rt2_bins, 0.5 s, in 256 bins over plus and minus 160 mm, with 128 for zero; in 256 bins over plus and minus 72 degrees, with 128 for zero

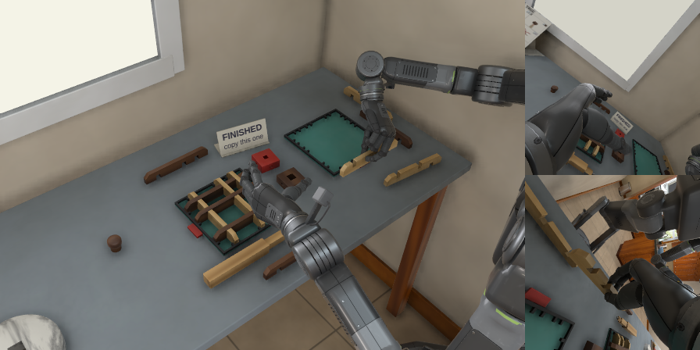R 425 -223 111, 16 45 -88, -94 33 0, 7, tips 15 38 125, 22 60 124, 4 60 124, -10 40 66, -21 39 60. L 492 120 278, 35 -91 -22, -93 -33 -13, 96, tips 15 12 123, 21 -106 124, 4 -106 125, -13 -107 122, -28 -104 102. Base. Camera 99 833 1057, 37 -62 -69, -85 -53 2

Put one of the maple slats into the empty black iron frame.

0 127 127 128 128 128 128 255 128 128 128 128 128 128 128 128 128 128 128 128 128 128 128 127 127 129 128 128 128 0 128 128 128 128 128 128 128 128 128 128 128 128 128 128 128 138 159 124
